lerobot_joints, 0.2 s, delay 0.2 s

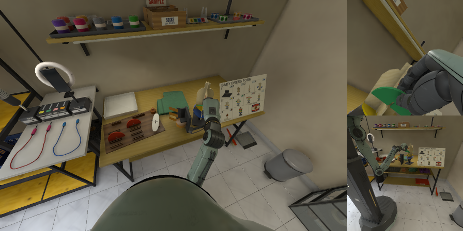R joints 43 7 133 28 -56 -20, 570 -300 1066, 72 -29 -63, 61 -19 77, 0, tips 21 48 148, 30 66 150, 10 64 150, -14 52 67. Torso joints 564. Base. Head -11 48. Camera 108 -15 1543, 66 -13 -74, -19 -98 0
{"j1.pos": 43.0, "j2.pos": 7.0, "j3.pos": 133.4, "j4.pos": 27.7, "j5.pos": -56.3, "j6.pos": -19.7, "grip.pos": 0, "thumb_x.pos": 20.5, "thumb_y.pos": 47.8, "thumb_z.pos": 148.4, "index_x.pos": 30.0, "index_y.pos": 65.8, "index_z.pos": 150.2, "middle_x.pos": 9.8, "middle_y.pos": 64.4, "middle_z.pos": 149.9, "ring_x.pos": -13.6, "ring_y.pos": 52.2, "ring_z.pos": 67.4, "t1.pos": 564.5, "forward.pos": 0.0, "left.pos": 0.0, "turn_left.pos": 0.0, "pan.pos": -10.9, "tilt.pos": 47.9}

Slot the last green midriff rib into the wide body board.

{"j1.pos": 42.5, "j2.pos": 6.9, "j3.pos": 130.6, "j4.pos": 28.5, "j5.pos": -53.1, "j6.pos": -22.2, "grip.pos": 0, "thumb_x.pos": 21.6, "thumb_y.pos": 79.6, "thumb_z.pos": 133.5, "index_x.pos": 27.0, "index_y.pos": 49.3, "index_z.pos": 143.1, "middle_x.pos": 6.8, "middle_y.pos": 48.9, "middle_z.pos": 141.6, "ring_x.pos": -13.6, "ring_y.pos": 52.3, "ring_z.pos": 67.5, "t1.pos": 564.5, "forward.pos": 0.0, "left.pos": 0.0, "turn_left.pos": 0.0, "pan.pos": -10.9, "tilt.pos": 47.9}
